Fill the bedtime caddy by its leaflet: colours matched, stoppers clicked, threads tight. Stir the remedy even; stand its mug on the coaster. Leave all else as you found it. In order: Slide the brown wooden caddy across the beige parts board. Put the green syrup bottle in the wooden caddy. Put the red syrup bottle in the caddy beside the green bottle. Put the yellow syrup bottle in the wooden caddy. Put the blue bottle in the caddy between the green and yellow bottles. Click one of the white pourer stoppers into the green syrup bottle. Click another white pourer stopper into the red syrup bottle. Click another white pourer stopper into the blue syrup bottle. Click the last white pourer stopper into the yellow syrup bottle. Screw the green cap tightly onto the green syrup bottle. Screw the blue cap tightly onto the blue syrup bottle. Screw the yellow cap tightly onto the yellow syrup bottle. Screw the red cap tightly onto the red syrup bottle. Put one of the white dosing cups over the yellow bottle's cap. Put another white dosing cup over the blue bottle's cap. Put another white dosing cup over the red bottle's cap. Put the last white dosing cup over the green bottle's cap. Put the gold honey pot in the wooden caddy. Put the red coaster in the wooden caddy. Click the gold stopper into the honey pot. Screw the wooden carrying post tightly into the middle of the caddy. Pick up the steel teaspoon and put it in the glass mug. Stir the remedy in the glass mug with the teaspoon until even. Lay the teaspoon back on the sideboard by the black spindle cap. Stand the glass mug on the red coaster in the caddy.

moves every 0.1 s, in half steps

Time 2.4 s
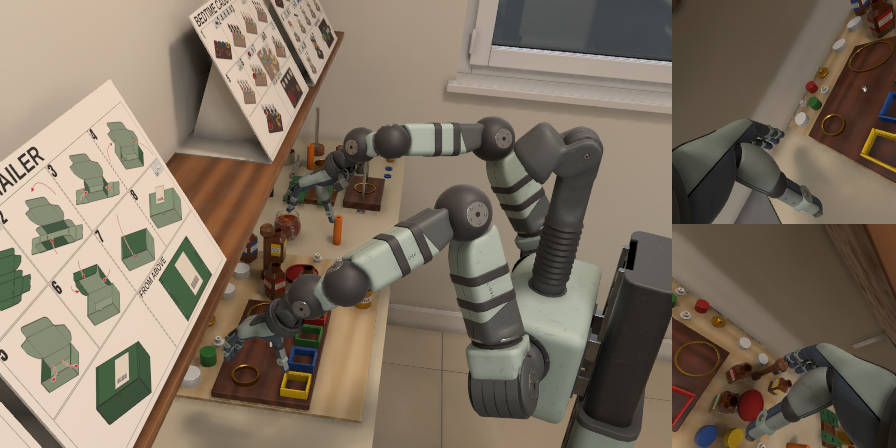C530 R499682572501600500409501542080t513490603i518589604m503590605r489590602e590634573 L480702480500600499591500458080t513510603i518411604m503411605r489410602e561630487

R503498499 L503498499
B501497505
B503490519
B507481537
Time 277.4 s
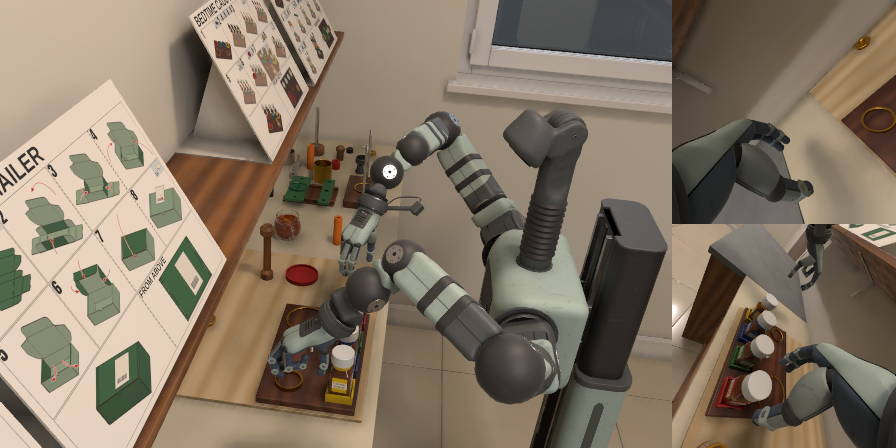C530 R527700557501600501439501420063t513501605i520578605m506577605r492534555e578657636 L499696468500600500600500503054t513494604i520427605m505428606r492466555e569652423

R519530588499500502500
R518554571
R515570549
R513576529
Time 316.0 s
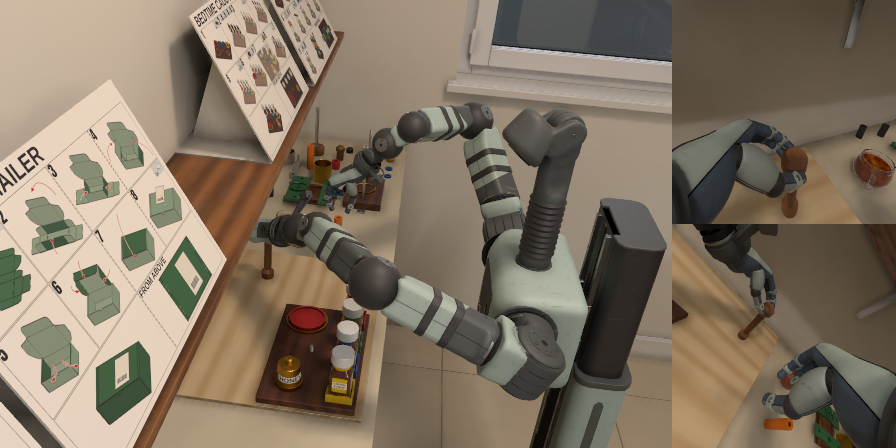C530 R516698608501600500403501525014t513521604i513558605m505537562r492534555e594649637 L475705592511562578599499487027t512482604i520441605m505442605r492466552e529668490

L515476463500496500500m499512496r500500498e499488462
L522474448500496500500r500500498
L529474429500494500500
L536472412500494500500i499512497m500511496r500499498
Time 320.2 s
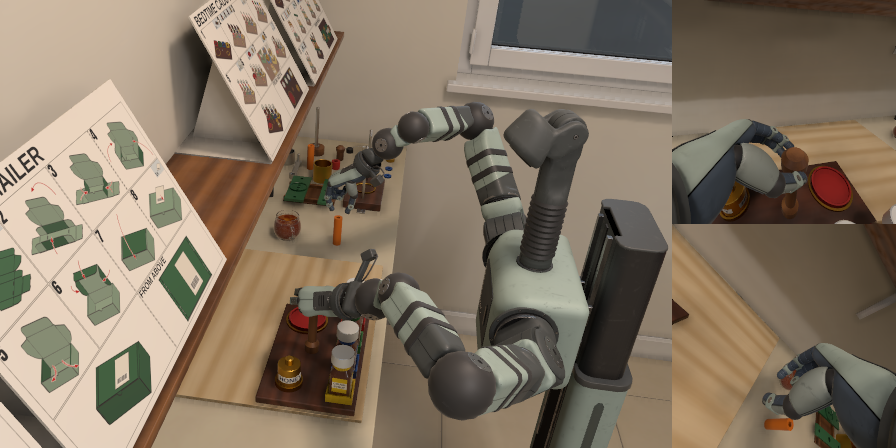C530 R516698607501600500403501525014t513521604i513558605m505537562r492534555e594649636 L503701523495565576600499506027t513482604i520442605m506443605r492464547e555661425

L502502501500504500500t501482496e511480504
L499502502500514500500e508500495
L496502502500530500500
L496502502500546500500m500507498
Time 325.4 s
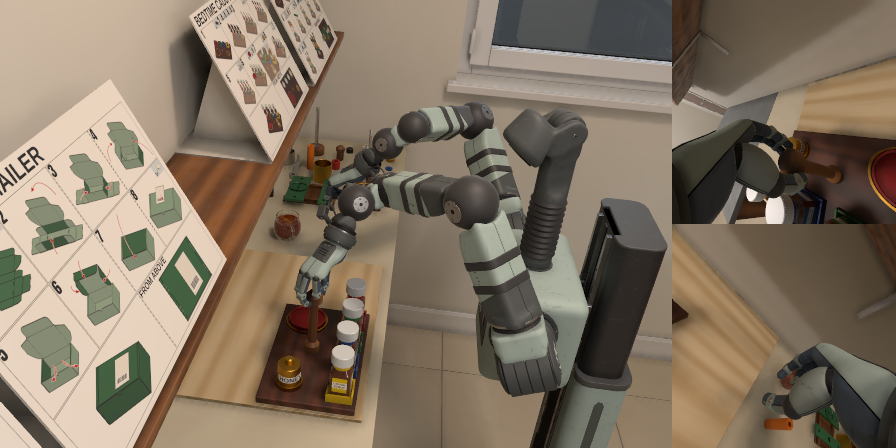C530 R516698607501600500403501525014t513521604i513558605m505537562r492534555e594649636 L503701525500600500566500575032t513484605i520439605m506439605r492466555e567633502

Lt500496500i500505500m500505500
Lt500501500i500506500m499500500
Lt500495499i500502499m500503499
Lt501487497i499504498m500506497r500500498
Lt501484496i499505498m500507497
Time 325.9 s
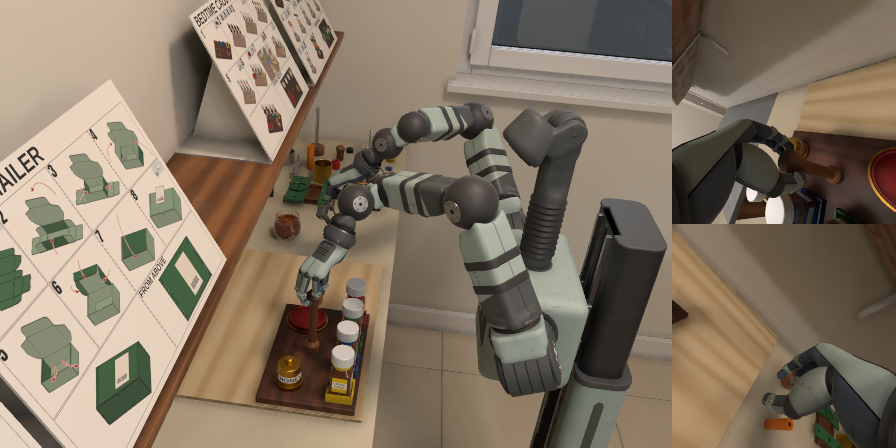C530 R516698608501600500403501525014t513521604i513558605m505537562r492534555e594649636 L503701526500600500566500575027t513482604i520442605m505441605r492466553e567633502

Lt501488498m500506498r500500498
Lr500500498
Lr500500498
L503498495r500500498
L501498494
Lr500500498
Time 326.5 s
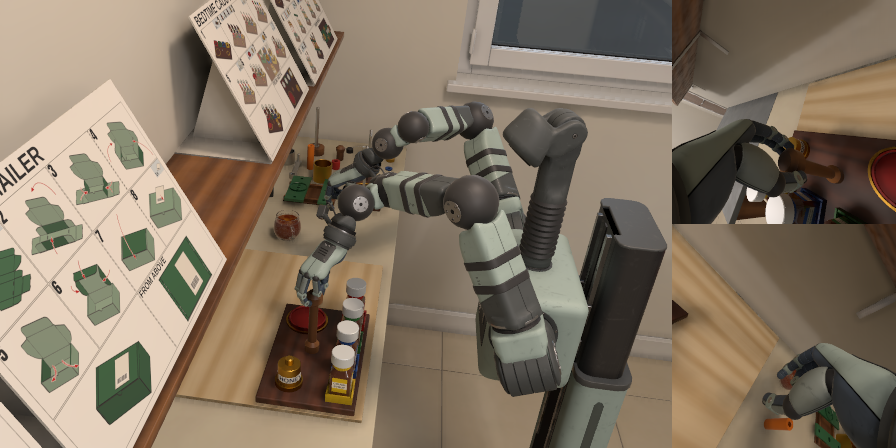C530 R516698608501600500403501525014t513521604i513558605m505537562r492534555e594649636 L503701525500600500566500575028t513482605i520442605m506441605r492466551e567633502

Lt500486497i499506499m499507498r500500498
Lt501484496i499507499m499508498r500500498
Lt501483496r500499498
L502500497500508500500i499507498
L502500497500522500500
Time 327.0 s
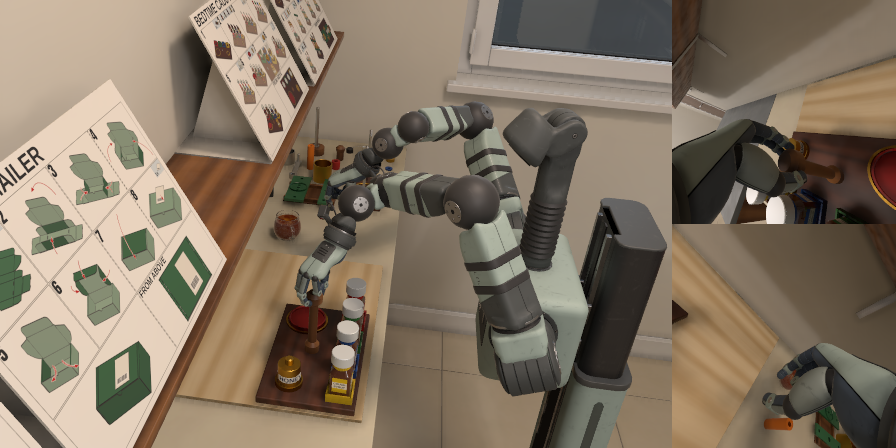C530 R516698608501600500403501525014t513521604i513558605m505537562r492534555e594649636 L503701525501600500569500572027t513482605i520443605m505442605r492465548e567633501

L502502497500544500500r500499499
L502502497500564500500
L504502498500584500500
L504502498500598500500t498483495e488490381
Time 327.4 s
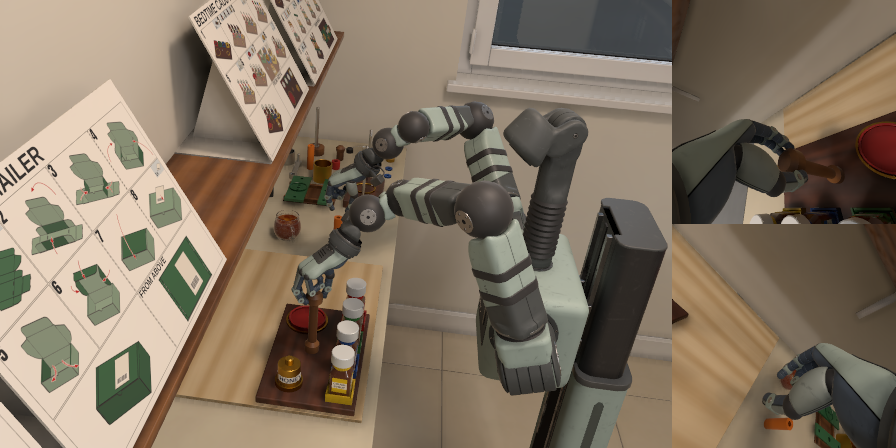C530 R516698608501600500403501525014t513521604i513558605m505537562r492534555e594649636 L503700525500600499596500527027t514482604i520443605m505442605r492464547e568628487

L504502498500606500500
L504502498500608500500
L505502496502608501500
L505502496502610501500
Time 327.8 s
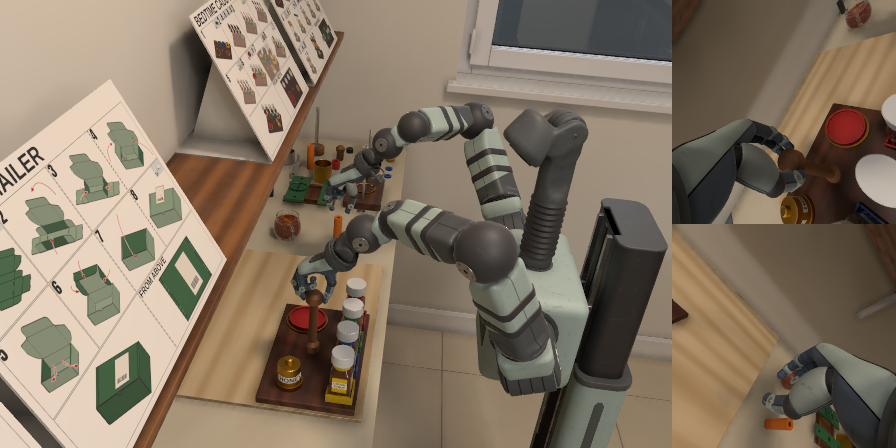C530 R516698608501600500403501525014t513521604i513558605m505537562r492534555e594649637 L503700525499600499587500450027t514481604i520442605m505441605r492464547e564631460

L503502495500610500500e462550416
L502502497500610500500
L502502497500608500500t498485496m501509497
L502500497500606500500
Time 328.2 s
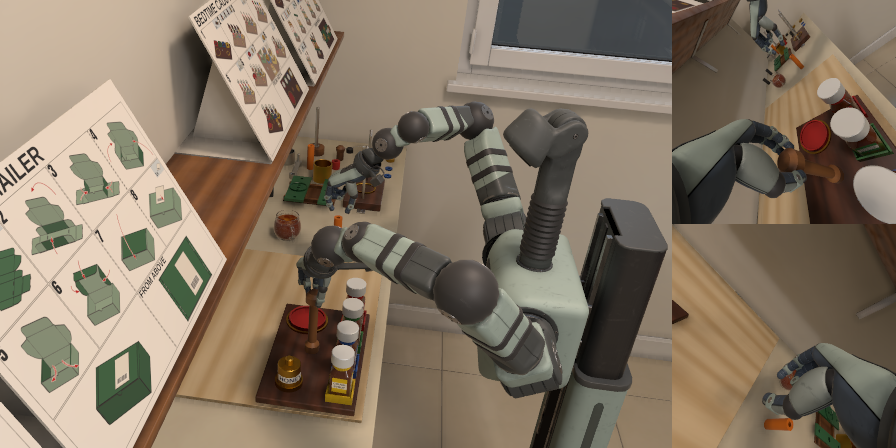C530 R516698607501600500403501525014t513521604i513558605m505537562r492534555e594649637 L504700525499600499524499403027t513481604i520442605m505441605r492464547e557640448

L502502497500596500500
L502502497500580500500t499486497i499507498m500508497
L500500496500558500500t500494499i499503499m500504499
L502500497501540498500t501500500i500499500m499500500
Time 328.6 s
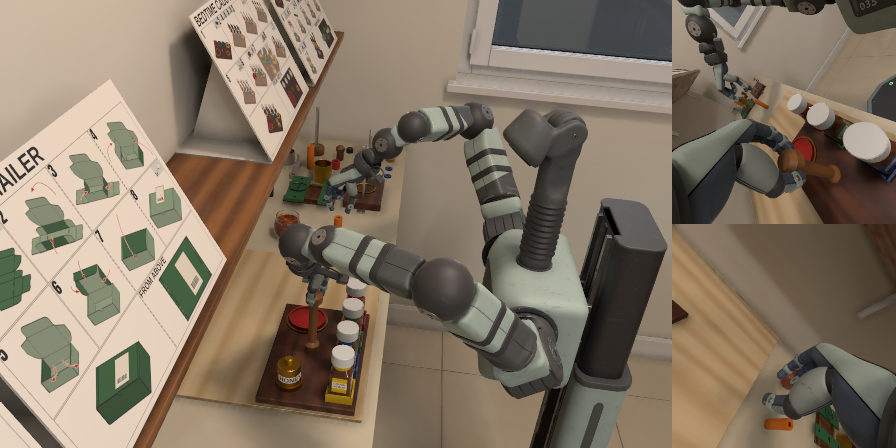C530 R516698608501600500403501525014t513521604i513558605m505537562r492534555e594649637 L504700525499600500471500404028t513482604i520442605m506440605r492464547e550643453

L502502497500520500500m500499500
L502502497500506500500t500501500i500499500
L501498498500494500500i500499500m500499500
L501498498501480498500t499502500i500498500m500499500
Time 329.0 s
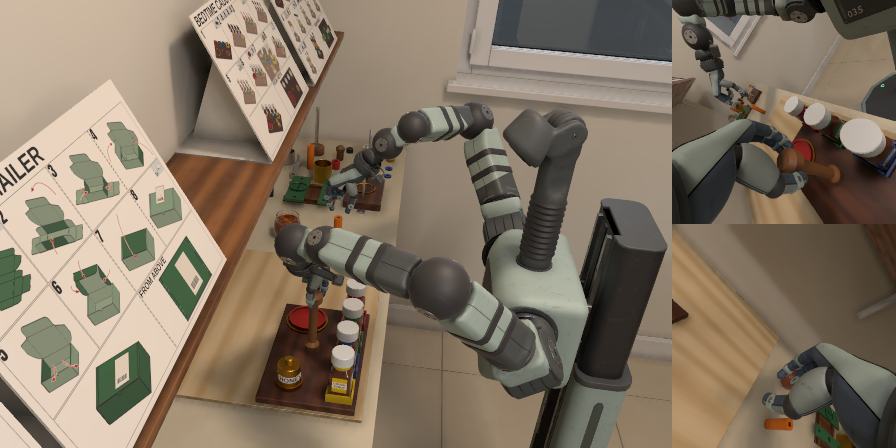C530 R516698607501600500403501525014t513521604i513558605m505537562r492534555e594649637 L504700525499600500470500405031t513483604i520440605m505438606r492464547e549643454

L500498500501458498500t499505500i500494500m500494500r500501501
L500496500500436500500t500505500i500493500r500501504
L500496500500416500500t500504500r500501504e530490469
L503496499500402500500r500501505
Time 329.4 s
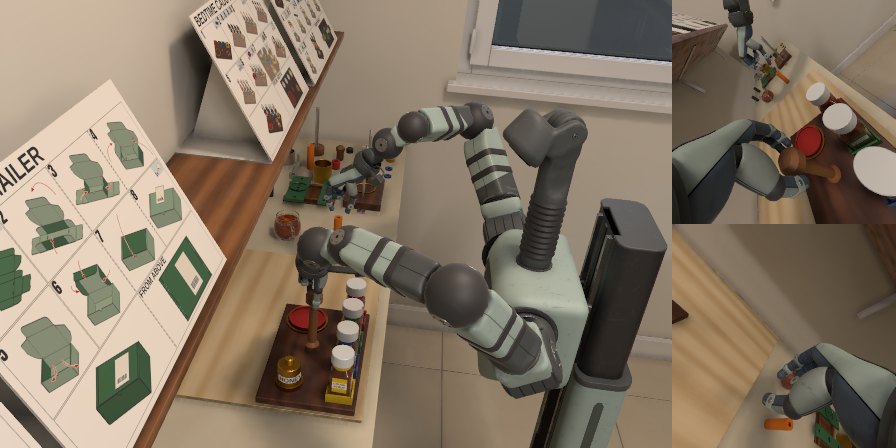C530 R516698607501600500403501525014t513521604i513558605m505537562r492534555e594649637 L503700525500600500522500402042t513488604i520433605m506433606r492465551e554642448

L501498498500394500500r500501504
L500498500500392500500r500501504
L502498501500392500500
L500498500500392500500
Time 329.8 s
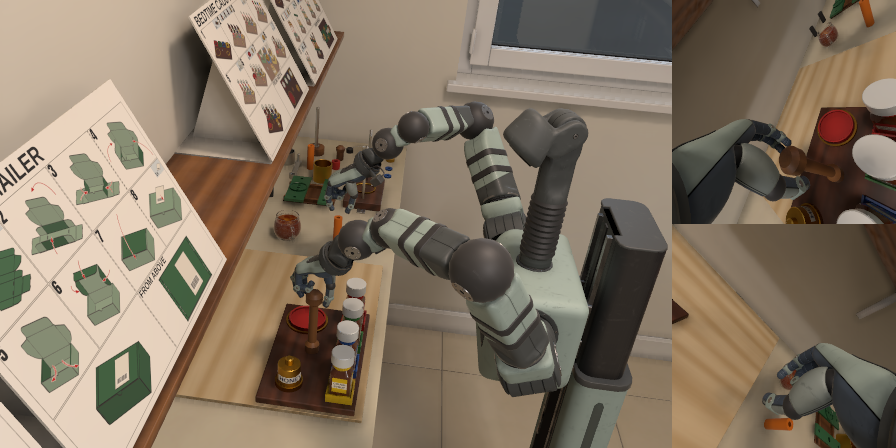C530 R516698607501600500403501525014t513521604i513558605m505537562r492534555e594649637 L503700525500600500591500458043t513489604i520433605m506432606r492466555e564631458

L500500500500392500500
L500500500500390500500e514476620
L501498498500392500500
L501500498500394500500t500499500i500501500m500501499
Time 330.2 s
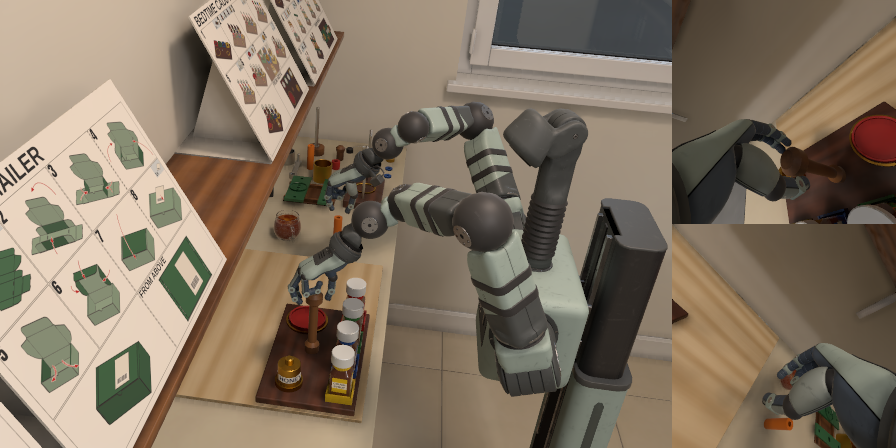C530 R516698608501600500403501525014t513521604i513558605m505537562r492534555e594649636 L503700525500600500596500527043t513489604i520433605m506433606r492466555e566628478

L503500499500406500500t500496500i500504500m500505499
L503502499500422500500t500495500i500505500m500505500
L502500497500442500500t500495500i500505500m500504500
L502500497500464500500t500496500i500505500m500504500e506516552
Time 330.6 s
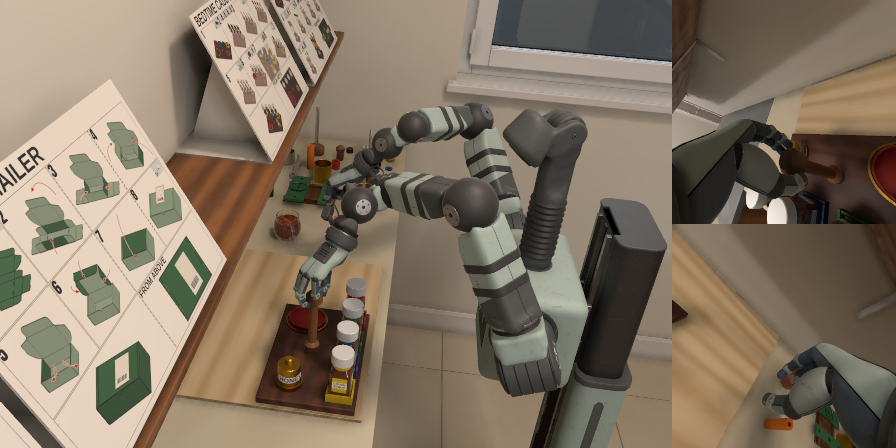C530 R516698608501600500403501525014t513521604i513558605m505537562r492534555e594649636 L503701525500600500569500572034t512484604i520438605m506438605r492466555e566632498

L502500497500482500500t500501500i500504500m500505500
Li500504500
Li500505500m500505500
Li499500500m500505500
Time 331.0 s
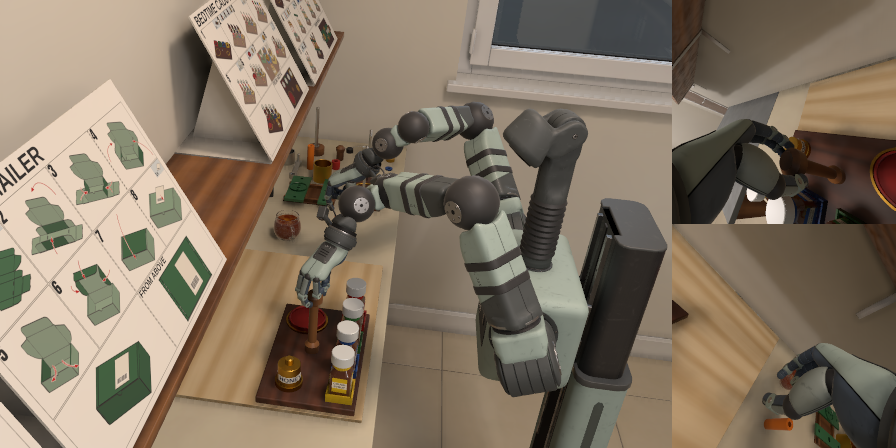C530 R516698607501600500403501525014t513521604i513558605m505537562r492534555e594649636 L503701525500600500566500575031t512486604i520442605m506443606r492466555e567633502

Lt500498500i499500500m500501500
Lt501490499i499503499m500502499r500500499
Lt501486498i499506499m499504498r500500497
Lt501488498m499505498
Lt501488498i499508499m500507498
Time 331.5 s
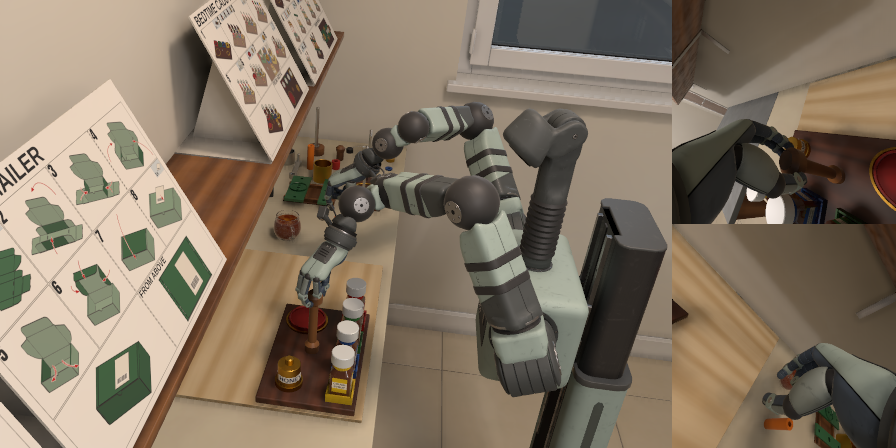C530 R516698608501600500403501525014t513521604i513558605m505537562r492534555e594649636 L503701525500600500566500575028t512483604i520442605m505443605r492466553e567633502

L501498498500510500500m500507498r500500498
L501500498500522500500r500500498
L501500498500542500500t501487498i500507498r500500498
L500502500500564500500
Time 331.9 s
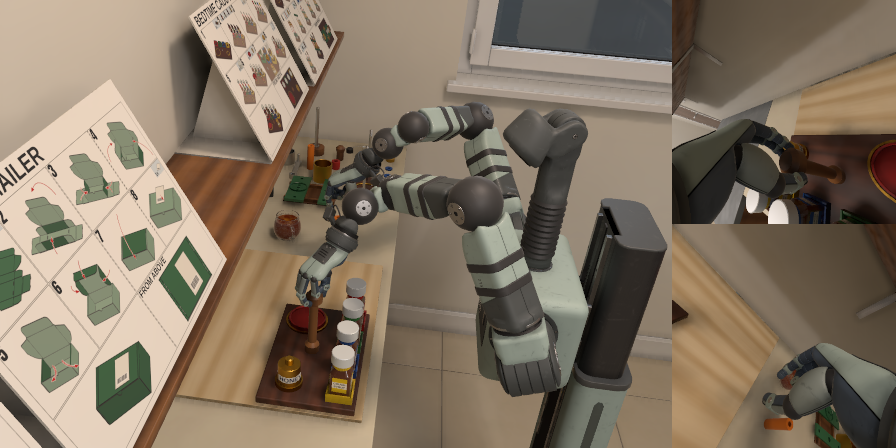C530 R516698608501600500403501525014t513521604i513558605m505537562r492534555e594649636 L503701525500600499578500563027t513483604i520443606m505444605r492466551e568631496

L500502500500584500500t500486497r500500498
L502502501500600500500i499507498e484490379
L502502501500606500500t501484496m500507497r500499498
L502500501503606499500i499508498m500508497
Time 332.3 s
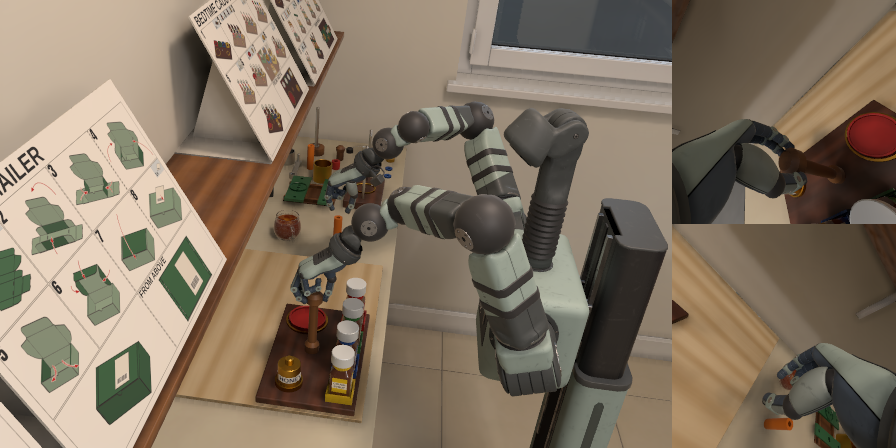C530 R516698607501600500403501525014t513521604i513558605m505537562r492534555e594649636 L503701525500600499600500497027t512483604i520443605m505444605r492466549e566628472

L502500501503608499500t501483496i499509498r500499499
L503500502500608500500r500499499e466544398
L503500502500608500500m500508497
L503500502502608501500r500499499
